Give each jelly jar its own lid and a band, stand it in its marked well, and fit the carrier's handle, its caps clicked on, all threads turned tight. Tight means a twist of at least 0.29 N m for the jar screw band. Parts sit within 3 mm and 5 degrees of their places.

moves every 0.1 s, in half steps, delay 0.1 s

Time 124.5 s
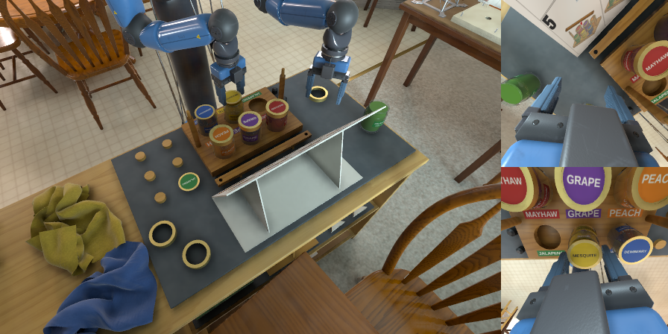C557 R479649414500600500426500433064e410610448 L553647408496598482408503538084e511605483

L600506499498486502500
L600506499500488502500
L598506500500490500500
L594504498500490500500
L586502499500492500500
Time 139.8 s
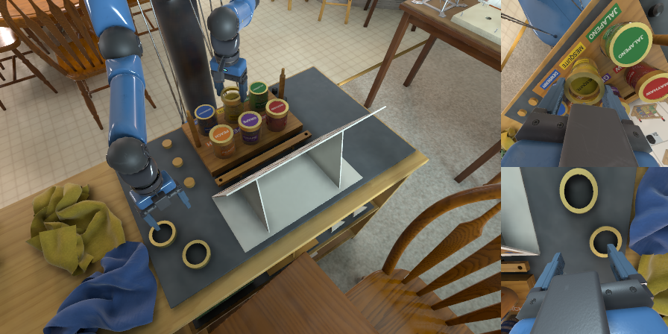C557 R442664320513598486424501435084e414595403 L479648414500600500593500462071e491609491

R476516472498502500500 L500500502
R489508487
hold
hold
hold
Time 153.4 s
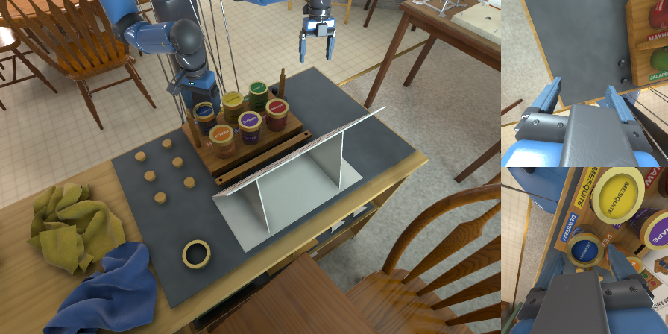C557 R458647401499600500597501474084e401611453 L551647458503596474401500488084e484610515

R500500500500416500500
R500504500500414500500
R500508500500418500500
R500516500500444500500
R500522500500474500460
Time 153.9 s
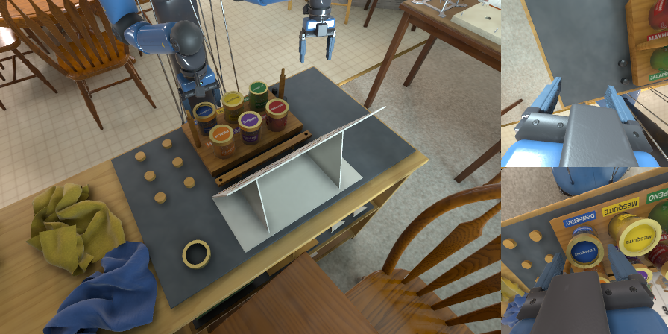C557 R458648401500600500589501545084e401611453 L551647458503596474401500488084e484610515

R500516500500492500460
R500506500500498498460
R500500502500500498460
R500500502500502500490
R500500500500502500490
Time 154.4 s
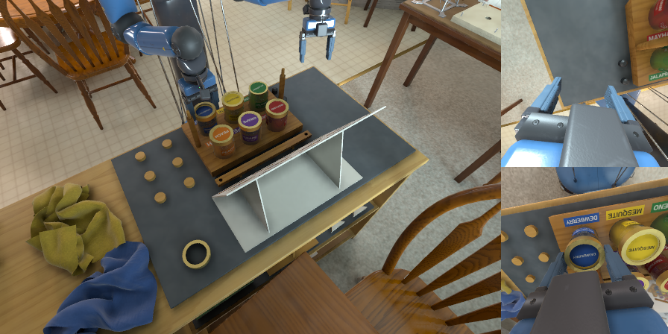C557 R458651401500600499583500556072e400611454 L551647458503596474401500488084e484610515

R500500500500500500490
hold
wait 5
R500504500500510500500
R500506500500522498500
R498508500500542498500
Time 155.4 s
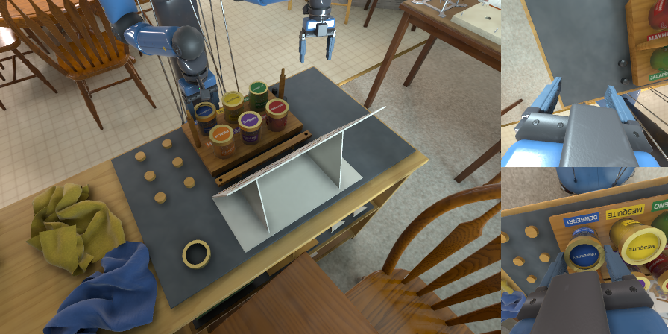C557 R458651401499600499585501553071e400611454 L551647458503596474401500488084e484610515

R498508500502562500500
R498508500502582500500
R498508502500598500500
R498508502500604500500
R498508500502606500500
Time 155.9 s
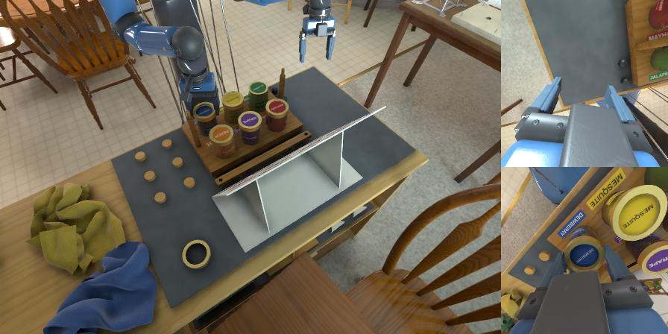C557 R458652401500600499600500491071e400611454 L551647458503596474401500488084e484610515

R498508500502606500500
R500508500500606500500
R498508500500604500500
R498508500500604500500
R498508500500606500500
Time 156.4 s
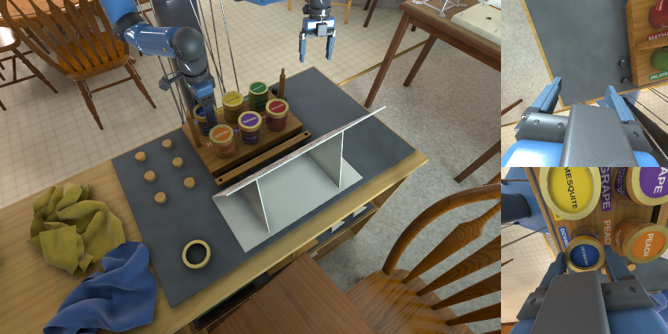C557 R458652401500600500545500411071e401611454 L551647458503596474401500488084e484610515

R498508500500606500500
R500508500500606500500
R498508500500606500500
R498508500500604500500
R498508500500604500500
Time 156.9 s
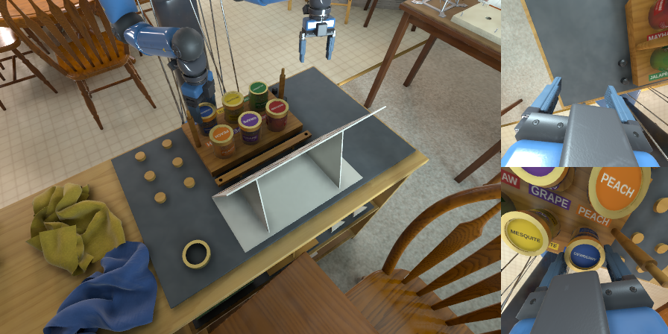C557 R458652401500600500449500414071e400611454 L551647458503596474401500488084e484610515

R498508500500606500500
R498508500500606500500
R498508500500606500500
R500506500502604500500
R500506500502604500500
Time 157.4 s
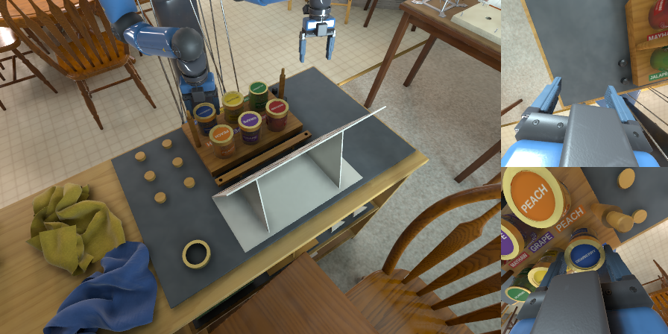C557 R458652401500600500401500487071e400611454 L551647458503596474401500488084e484610515

R498506500500606500500
R498506500500606500500
R498506500500606500500
R498506500500606500500
R498506500500604500500
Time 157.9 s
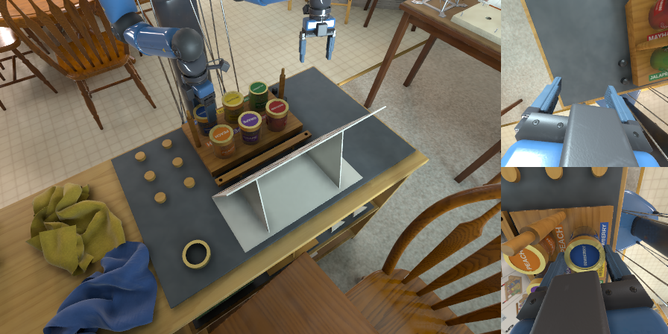C557 R458652401500600500436500577071e400611454 L551647458503596474401500488084e484610515

R500506500500604500500
R500506500500602500500
R498506500500586500500
R498506500500562500513
R498506500500536500500
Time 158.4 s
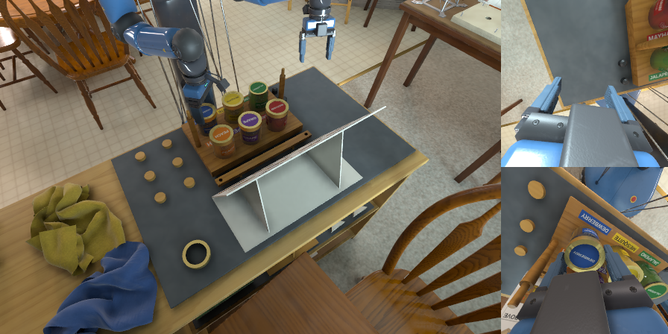C557 R458653401500600500527500596071e400611454 L551647458503596474401500488084e484610515

hold
hold
R500502500
hold
hold
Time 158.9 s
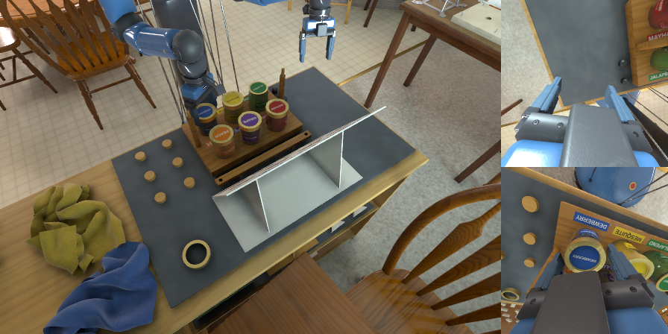C557 R458654401500600500548500588084e400611454 L551647458503596474401500488084e484610515

hold
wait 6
R500486500
R498474500
R490470503498494500500
R478472506496486498500
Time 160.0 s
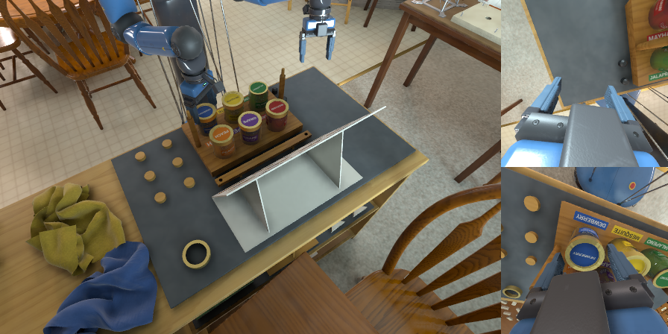C557 R458651401500600499548500588084e400611454 L551647458503596474401500488084e484610515

R456474504492474499500
R437476493488462499500
R435480473484454499500
R444484451482448500500
R463488423478438504500
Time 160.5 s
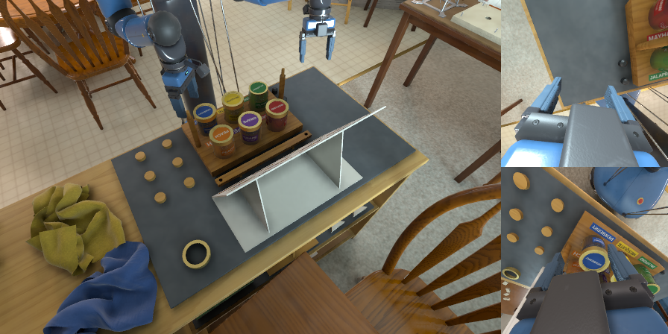C557 R445644399503599490521509597084e393610462 L551647458503596474401500488084e484610515

R481492401472430506500
R497496392469426511500
R509498391467424515500
R515500392467426517500
R519502392467428519500
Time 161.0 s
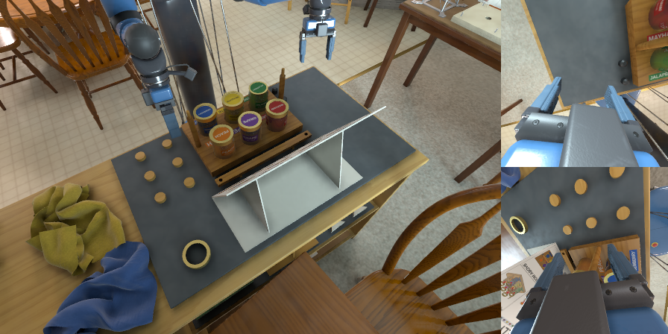C557 R440642374509595470455531584084e399610458 L551647458503596474401500488084e484610515

R521504392466432523500
R525506395466436523500
R527510395468442525500
R527514397470448525500
R527518399472454524500
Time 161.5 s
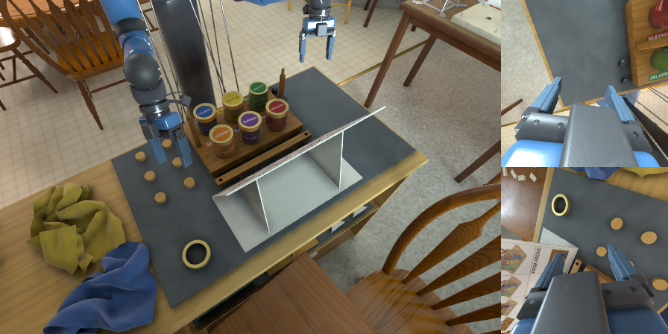C557 R445643344515585450410533529084e405610445 L551647458503596474401500488084e484610515

R528520401474458522500
R528526403476464520500
R528534407478470520500
R529544411481474518500
R527550417485478513500
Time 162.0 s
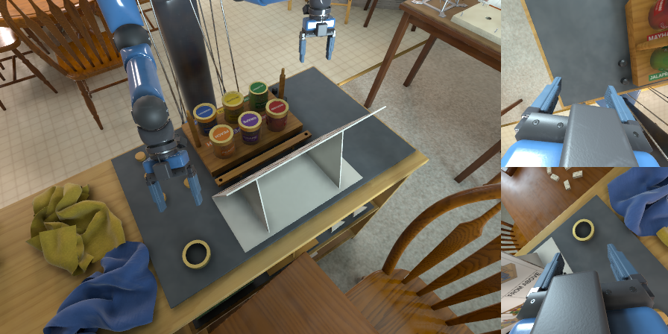C557 R451650319519577438402516490084e412607428 L551647458503596474401500488084e484610515

R524558428487484511500
R521562442491488509500
R515548465495492506500
R509530483496496502500
R506516496498498500500
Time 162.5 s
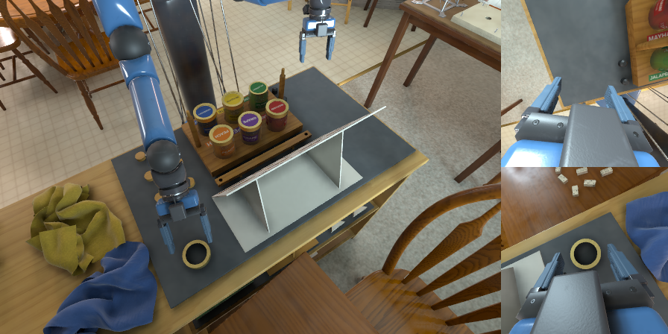C557 R457666299520571433404501472084e418598409 L551647458503597474401500488084e484610515

hold
hold
hold
R502510496
R503520492
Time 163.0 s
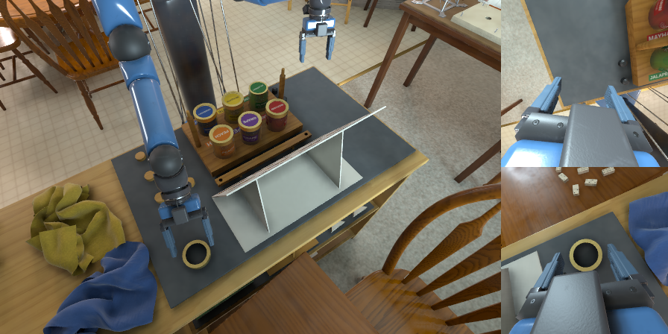C557 R458668298521571432404500471084e419597408 L551647458503596474401500488084e484610515

R503524490
R503522494
R502516496
R502510498
hold
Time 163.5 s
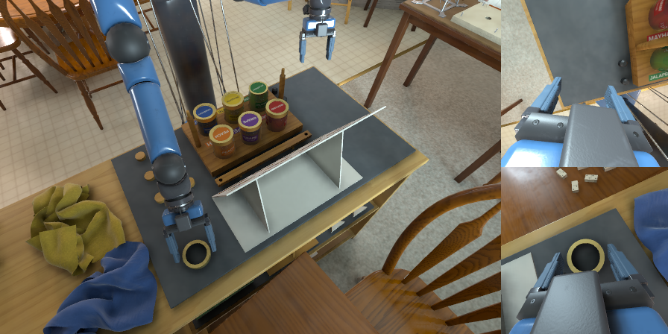C557 R459674296521571432404500471084e422592401 L551647458503596474401500488084e484610515

hold
R500500500500500500460
R500500500500500500460
R500500500500500500460
R500500500500500500460
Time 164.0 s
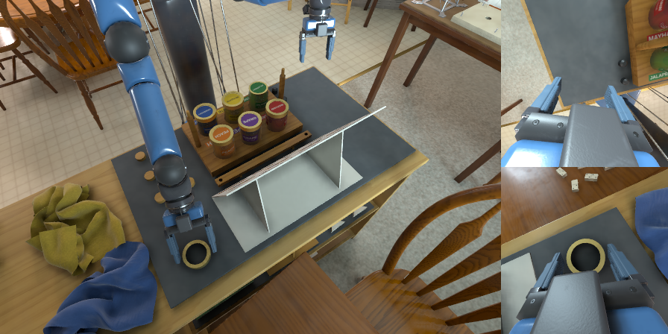C557 R459674296521571432404500471080e422591399 L551647458503596474401500488084e484610515

R500500500500500500490
R500500500500500500490
R500498500500500500490
R500488502
R498474504
R495464516500498500500
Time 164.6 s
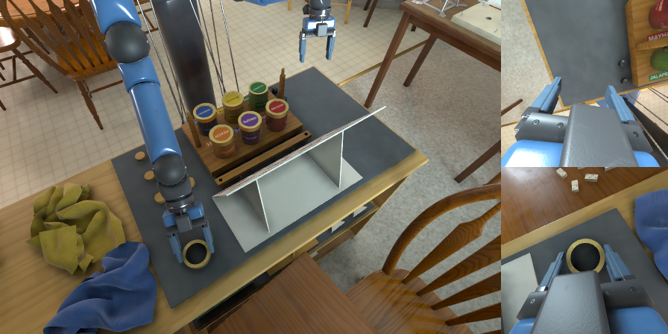C557 R459673296521571432404500471071e422592401 L551647458503597474401500488084e484610515

R493458533500494500500
R489452553500492500500
R488446569500492500500
R489444581500490500500
R491446587500488500500
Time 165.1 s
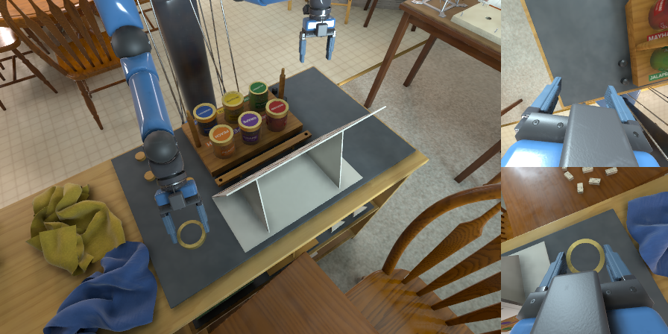C557 R457661308524571434406500466071e414604420 L551647458503597474401500488084e484610515

R496448591500486500500
R502450590500486500500
R508454594500486498500
R512458595500486500500
R520462595500484500500
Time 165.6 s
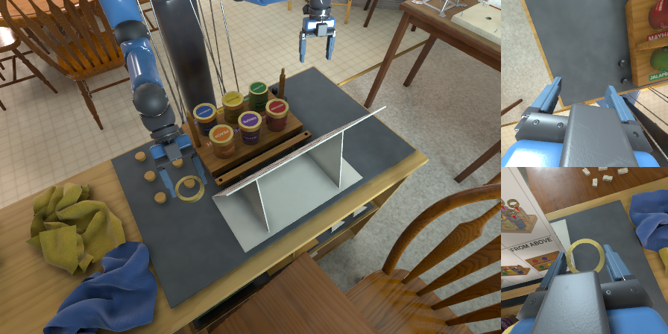C557 R456646333532571437411500455071e406610443 L551647458503597474401500488084e484610515

R528466596500484500500
R536474595500484500500
R544480595500484500500
R550488594500484498500
R552494594502484498500
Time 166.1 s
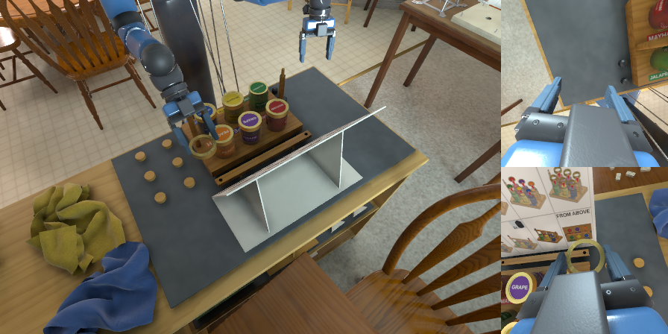C557 R465638360540571442418499442071e398610459 L551647458503596474401500488084e484610515

R554498594502484500500
R556502594500484500500
R554508594500486500500
R554512594500486498500
R552514594502486498500
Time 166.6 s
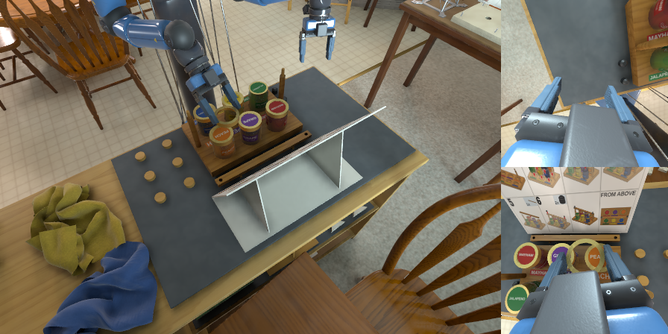C557 R478637383548571448427500432071e388609462 L551647458503596474401500488084e484610515

R552516594502488500500
R550518594500488500500
R550520594500488500500
R548520592502490500500
R544518587502492500500
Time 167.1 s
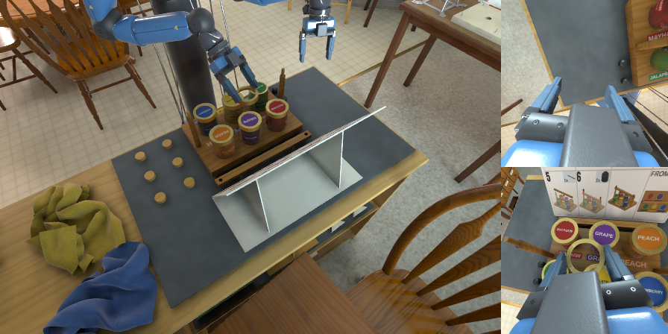C557 R492641409553571453435499424071e385609456 L551647458503597474401500488084e484610515

R532516566
R520510542
R510506523500498500500
hold
hold
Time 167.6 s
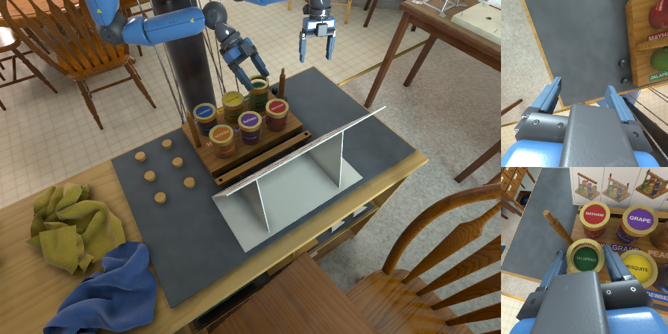C557 R501645427555571456438500422071e389610452 L551647458503596474401500488084e484610515

R500506498
R500512500
R500514500
R500512500
R500510500
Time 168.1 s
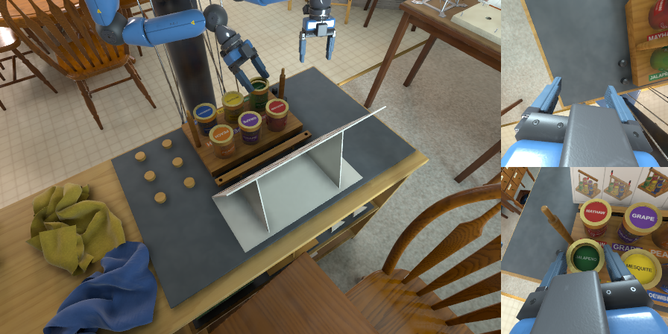C557 R502647427555571456438500421071e389610452 L551647458503596474401500488084e484610515

R498506500
hold
R500502500
hold
hold
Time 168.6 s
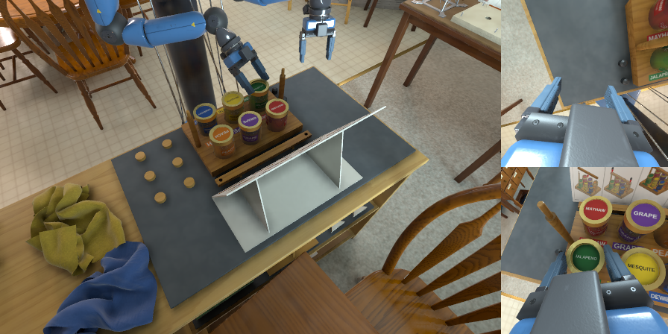C557 R501649427556571457438500421071e389610452 L551647458503596474401500488084e484610515

R500500500500500500514
hold
hold
hold
hold
hold
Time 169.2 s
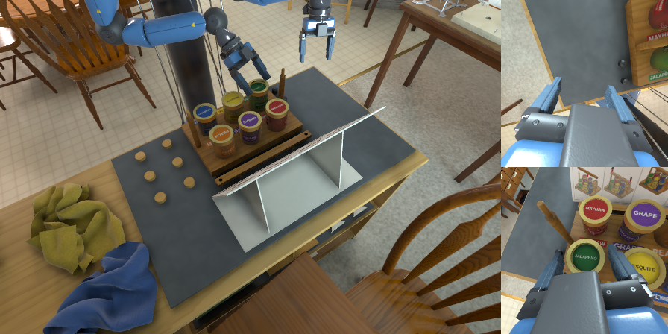C557 R501649427556571456438500421084e389610452 L551647458503596474401500488084e484610515

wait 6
R500494500500496502500
R500484500499492508500
R500482500492478523500
R500486500488458543500
R500494500487442555500
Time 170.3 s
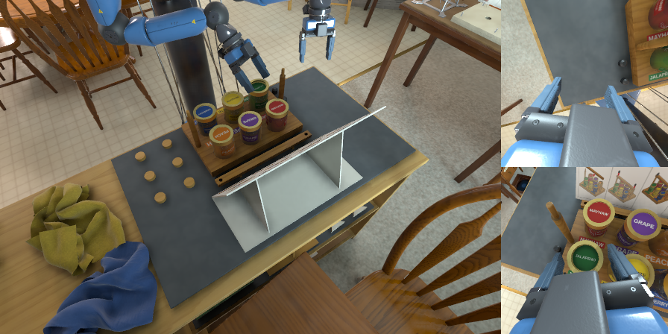C557 R501646427553574459446493416084e391610452 L551647458503596474401500488084e484610515

R500500502489434555500
R500506502491432553500
R498504500494430551500
R498502500500428546500
R498502502504424544500
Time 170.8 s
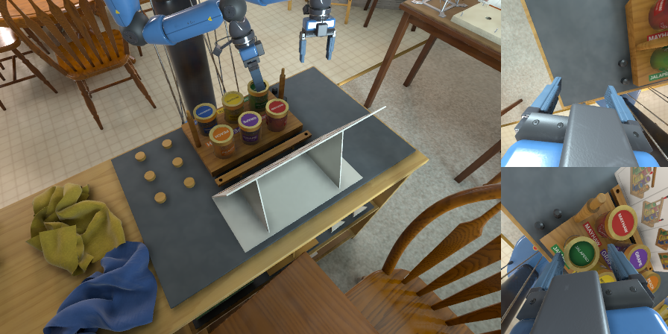C557 R501647427529593478514472405084e407611452 L551647458503596474401500488084e484610515

R498502502507422540500
R498502500513422537500
R498500500511422529500
R498498500508418517500
R498500500503414508500
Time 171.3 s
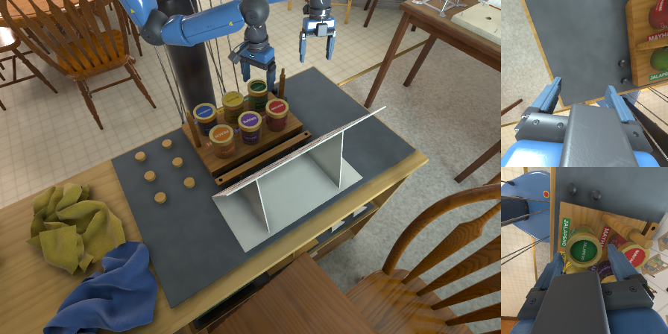C557 R501647427502600499586498449084e424608447 L551647458503597474401500488084e484610515

R498500500500414502500
R500498502500414500500
R500500500500414500500
R500500500500412500500
R500500500500412500500
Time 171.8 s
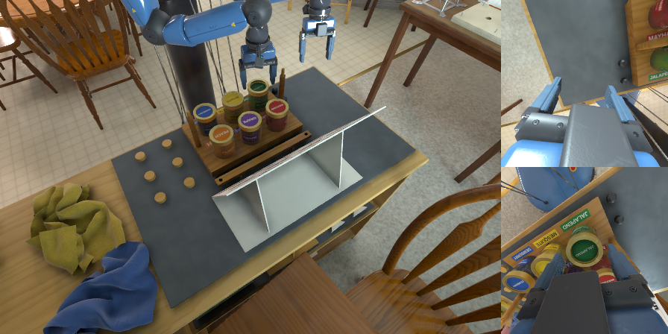C557 R500647428500600500595500530084e425607446 L551647458503596474401500488084e484610515

R500502500500414500500
R500504500500414500500
R500512500500430500500
R500522500500462500500
R500520500500486500460
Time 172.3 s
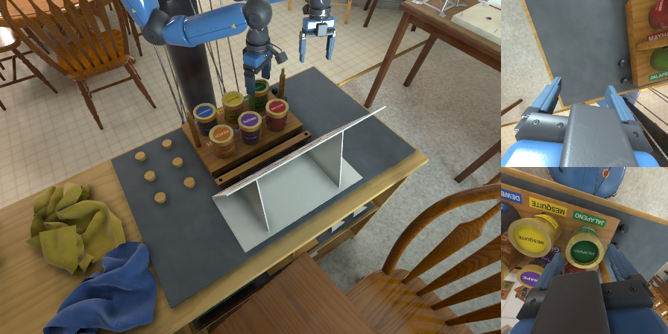C557 R501649428500600500550501586084e425607447 L551647458503596474401500488084e484610515

R500510500500496498460
R498502500500500498460
R498500500500500500460
R500500500500500500490
R500500500500500500490
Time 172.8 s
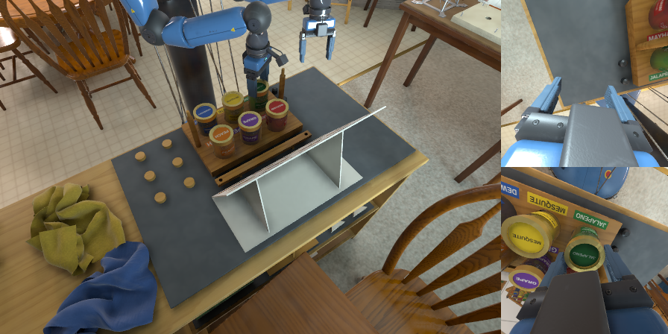C557 R501652428500600500547500588072e424608447 L551647458503596474401500488084e484610515

R500498500500500500490
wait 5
R500500500500506500500
R500504500500516500500
R498506500500532500500
R498506500500554500500
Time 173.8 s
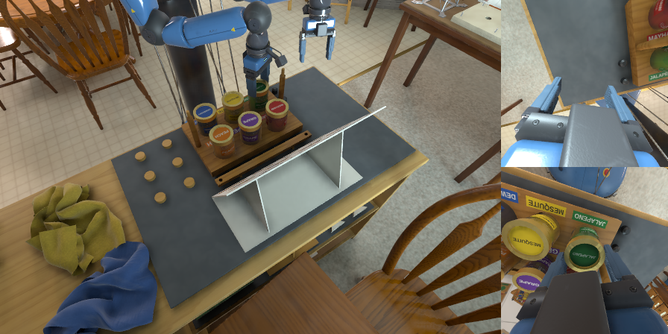C557 R501652428500600499552500585072e424608447 L551647458503596474401500488084e484610515

R500506500500576500500
R500506500500592500500
R500506500500602500500
R500506500500606500500
R500506500500604500500
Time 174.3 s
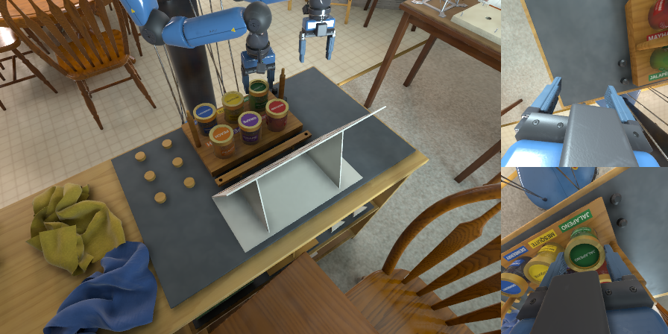C557 R500652427500600499598500517072e425608447 L551647458503596474401500488084e484610515

R500506502500604500500 L502500500
R500506502500604500500
R500506500500606500500
R502506500500606500500
R502506500500604500500
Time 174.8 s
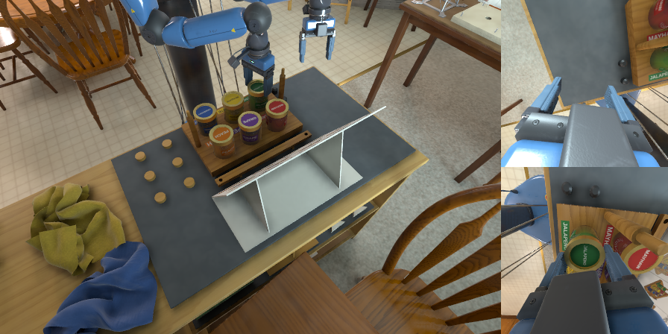C557 R500652428499600500567500426072e425608447 L551647458503596474401500488084e484610515

R502506500500604498500
R502506500500604498500
R502506500500606500500
R502506500500606500500
R502506500500606500500 L496500496500500500497
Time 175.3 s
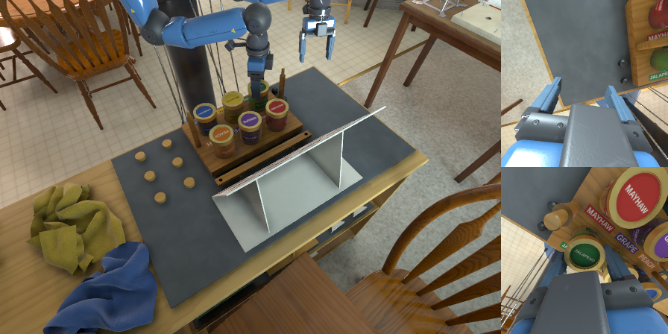C557 R500652428500600501474500403072e424608447 L551647458503596474401500488084e484610515

R502506498500606500500 L485498491
R502506498500604500500 L464496483494500499500
R502506498498604500500 L441494473488498497500
R502506498498606498500 L423492472482498498500
R500506498498606498500 L412488477478498498500
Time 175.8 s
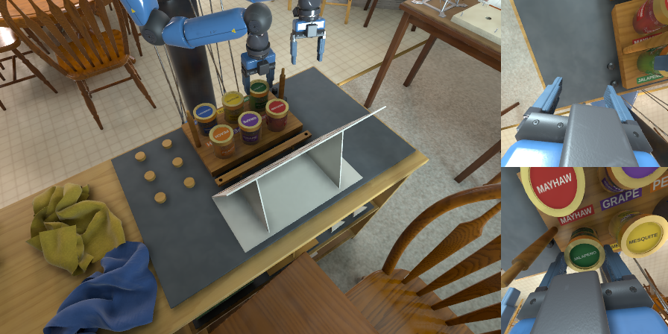C557 R501652428500600501408500460072e425608447 L543646454504595470401500487081e479609521

R500506498500606500500 L404488486474496496500
R500506498500606500500 L405490494470496497500
R498506498500600500500 L411494498468496497500
R498506498500590500500 L421504497471496494500
R498506498500582502500 L431510496473496494500
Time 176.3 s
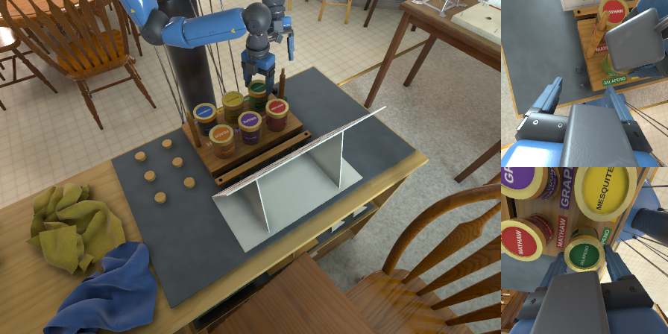C557 R501652428501600500422501562072e424608447 L516644451510583445402500483081e466598547

R498506498500572502500 L445516489478498496500
R498506498500564502500 L456524482480498498500
R498506498500560500500 L458526480482498498500
R498506498500556500500 L462530473482498496500
R496506498500554500500 L470542456480498496500
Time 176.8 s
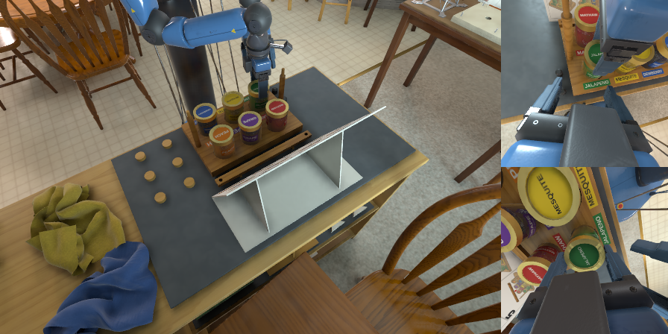C557 R501653428500600500469500595072e424608447 L503649448514572432402500480081e490591566

R496506498500546500500 L481548445482498498500
R496506498500524500500 L494544448490498499500
L503536460496498498500
L506524473
L505514484
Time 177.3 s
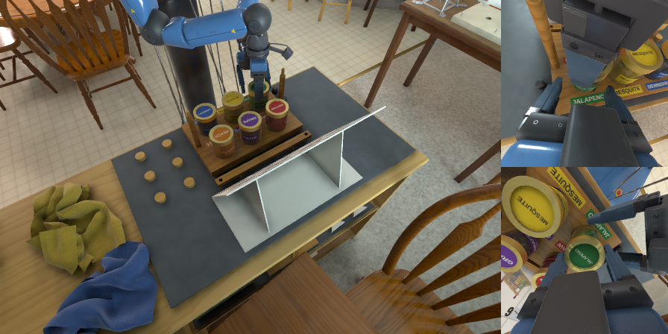C557 R501653428501600500500500600072e424608447 L499662435517562423402501479081e500598555

hold
hold
hold
R500500500500500500500
hold
hold
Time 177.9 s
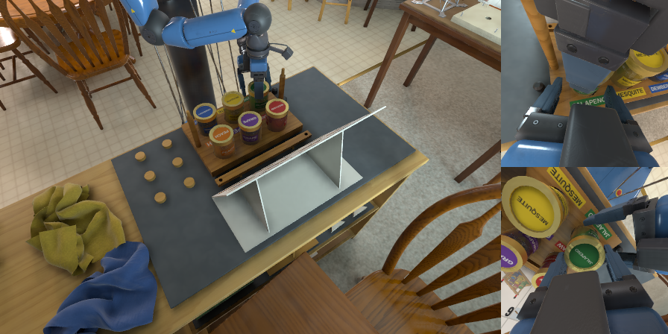C557 R501653428501600500500500600072e424608447 L499663434517562423402501479081e499599553

L500500500
R500500500500500500513
hold
hold
hold
R498498500500498500500
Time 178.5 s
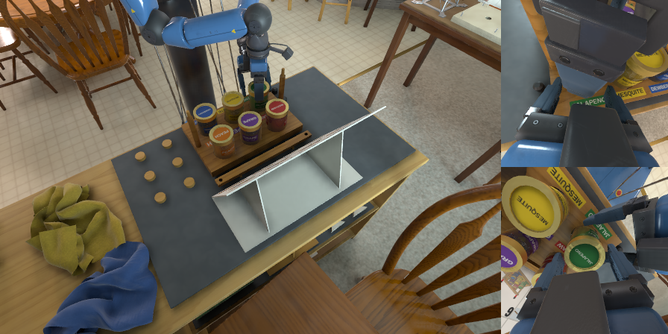C557 R501653428500600500500500600085e424608447 L499663434517562423402501479081e499599553

R496498500500488500500
R496500500500474500500
R498500500500452500500
R500498500500432500500
R500500500500414500500
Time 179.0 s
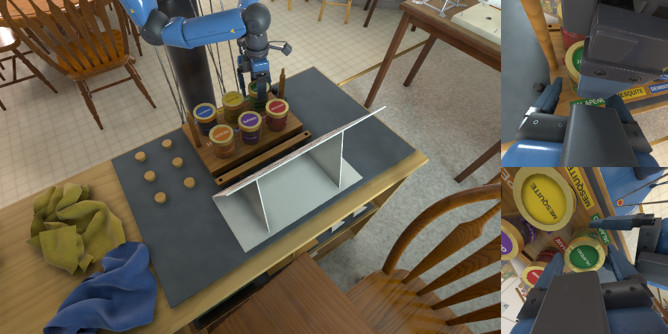C557 R500653428501600500478500598085e424608447 L499663434517562423402501479081e499599553

R500500500500402500500
R500500500500396500500
R500500500500396500500
R500500500500396500500
R500498500500396500500
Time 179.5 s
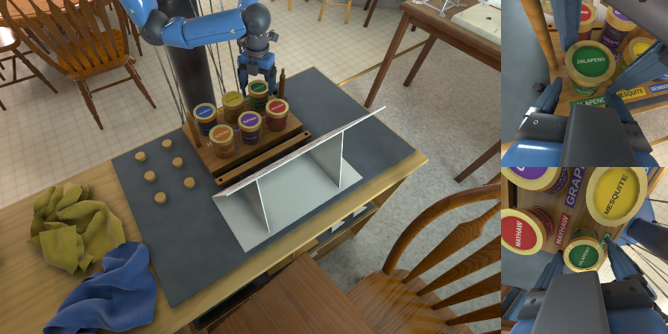C557 R500653428501600500409500541085e424608447 L499663434517562423402501479081e499599553

R500498500500396500500
R500500500500396500500
R500500500500396500500
R500500500500396500500
R498500500500396500500
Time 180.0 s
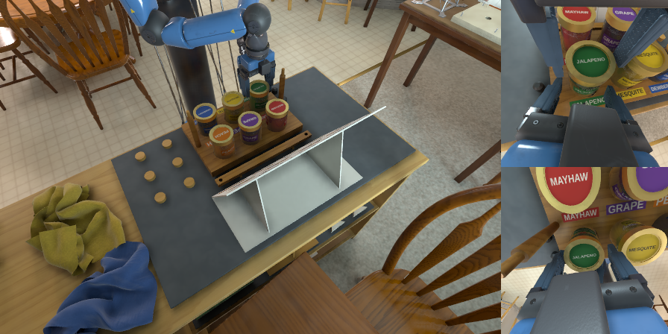C557 R500652428500600501423501437085e424608447 L499663434517562423402501479081e499599553

R498500500500396500500
R500500500500396500500
R500500500500396500500
R500500500498396500500
R500500500498402500500
